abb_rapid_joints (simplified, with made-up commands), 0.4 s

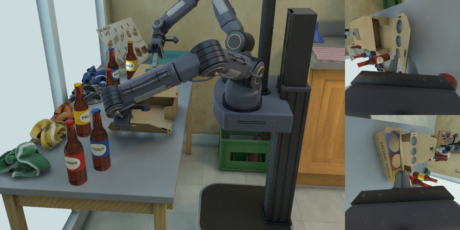R joints 30 33 29 103 18 50 -17, 461 -120 188, 3 75 -66, 1 66 75, 1. L joints 59 50 43 69 -7 83 -25, 475 375 138, -1 -74 -68, 2 68 -74, 24. Torso joints 533. Base. Camera 177 1523 719, 11 -90 -43, -99 -12 -1
T_ROB_R: MoveAbsJ [30.5,33.2,28.5,102.8,17.7,49.9,-16.5], v10, fine, tool0;
T_ROB_R: g_MoveTo 0.9;
T_ROB_L: MoveAbsJ [59.2,50.3,42.5,69.1,-7.2,82.9,-24.5], v10, fine, tool0;
T_ROB_L: g_MoveTo 24.0;
Set_torso [532.7];
Set_base [0.0,0.0,0.0];

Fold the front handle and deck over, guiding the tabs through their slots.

T_ROB_R: MoveAbsJ [29.8,33.2,28.1,103.0,17.1,49.3,-15.9], v10, fine, tool0;
T_ROB_R: g_MoveTo 0.0;
T_ROB_L: MoveAbsJ [59.4,50.3,42.8,69.0,-6.8,83.2,-24.7], v10, fine, tool0;
T_ROB_L: g_MoveTo 0.0;
